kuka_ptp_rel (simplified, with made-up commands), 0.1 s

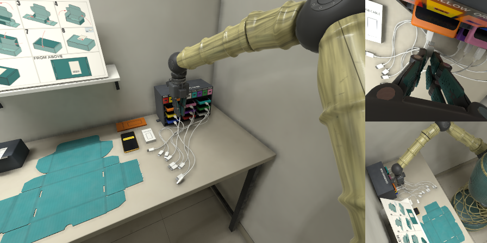R joints 130 6 42 80 -38 -67 18, 824 43 127, -1 0 -100, 44 -90 0, 11. Torso joints 484. Base. Camera 139 3 531, 83 3 -56, 3 -100 0

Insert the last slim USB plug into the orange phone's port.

PTP_REL {A1 -0.16, A2 -0.29, A3 0.05, A4 -0.39, A5 0.10, A6 -0.11, A7 -0.01}
GRIP(0.0)
